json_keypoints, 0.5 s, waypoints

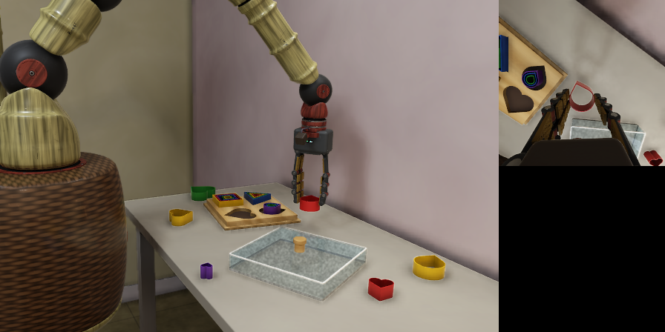R 671 -119 96, 0 0 -100, 53 -85 0, 52. Base. Camera -90 -1054 446, 51 83 -22, 86 -52 2
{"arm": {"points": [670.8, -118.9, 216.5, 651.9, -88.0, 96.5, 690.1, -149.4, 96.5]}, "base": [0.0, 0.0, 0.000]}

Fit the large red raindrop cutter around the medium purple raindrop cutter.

{"arm": {"points": [651.0, -41.6, 216.7, 651.8, -5.6, 96.8, 649.8, -76.7, 96.6]}, "base": [-0.1, -0.2, 0.000]}
